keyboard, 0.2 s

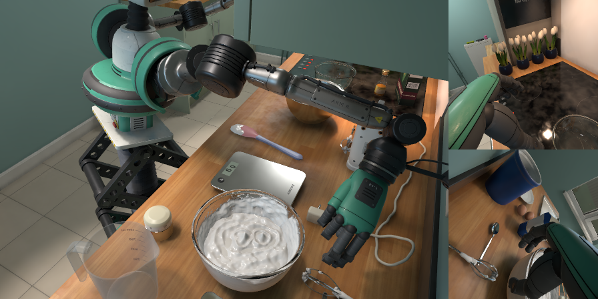R 198 492 371, -28 96 7, -48 -8 -87, 52, tips 15 13 124, 23 80 125, 6 80 125, -10 40 66, -21 39 59. L 327 372 1311, 52 85 -9, -54 25 -80, 93, tips 15 7 124, 21 -101 125, 4 -101 125, -12 -101 122, -28 -100 105. Base. Camera 632, 0 61 80, 100 0 0

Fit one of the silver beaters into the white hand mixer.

R> d3 f26 s1
